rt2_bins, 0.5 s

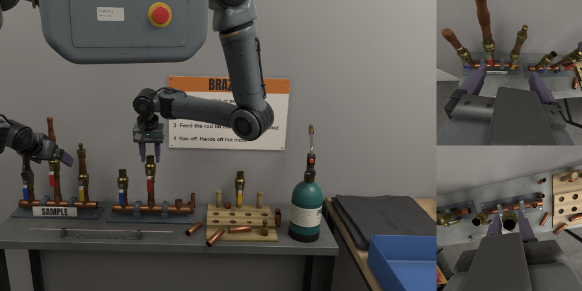R 370 -130 984, 24 -9 -97, -36 -93 0, 38. L 375 172 1006, 67 -42 -62, -53 -85 0, 94. Base. Camera -934 153 1472, 88 -36 -32, -37 -93 3

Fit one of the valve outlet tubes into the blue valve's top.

0 84 93 132 144 154 94 153 128 128 128 128 128 128 0 128 128 128
